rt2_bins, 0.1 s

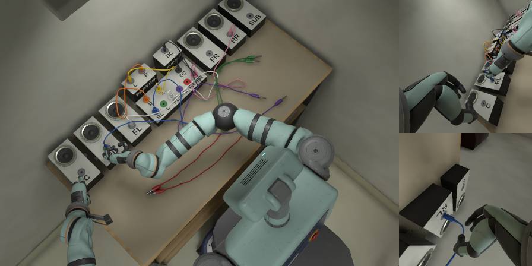R 646 146 124, 83 -35 -44, 40 91 4, 12, tips 14 22 91, 14 57 91, 5 37 62. L 556 315 231, 23 -12 -97, -84 47 -26, 12, tips 14 -22 90, 14 -57 91, 6 -37 62. Base. Camera 135 244 1421, 23 -24 -94, -73 -68 0

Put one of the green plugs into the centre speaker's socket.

0 122 110 130 133 141 127 216 128 128 128 128 128 128 128 128 128 128 128 128 128 128 128 216 128 128 128 128 128 128 128 128 128 128 128 128
